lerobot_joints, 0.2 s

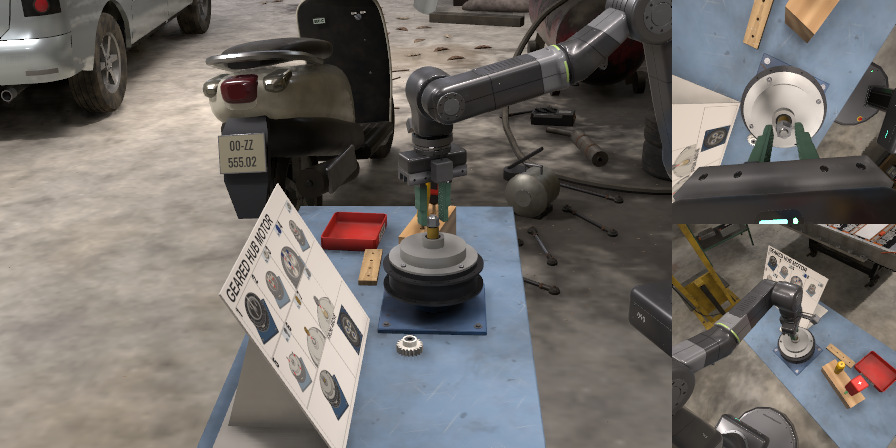R joints 3 34 67 0 79 81, 596 -95 185, 0 0 -100, -99 -10 0, 30. Torso joints 412. Base. Camera 1152 1338 806, -24 -89 -38, -96 27 -4
{"j1.pos": 3.1, "j2.pos": 33.6, "j3.pos": 67.5, "j4.pos": -0.1, "j5.pos": 79.1, "j6.pos": 81.1, "grip.pos": 27, "t1.pos": 411.7, "forward.pos": 0.0, "left.pos": 0.0, "turn_left.pos": 0.0}

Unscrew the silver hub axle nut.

{"j1.pos": 3.3, "j2.pos": 33.5, "j3.pos": 67.8, "j4.pos": 0.2, "j5.pos": 78.5, "j6.pos": 107.8, "grip.pos": 27, "t1.pos": 411.7, "forward.pos": -0.2, "left.pos": 0.1, "turn_left.pos": 0.0}
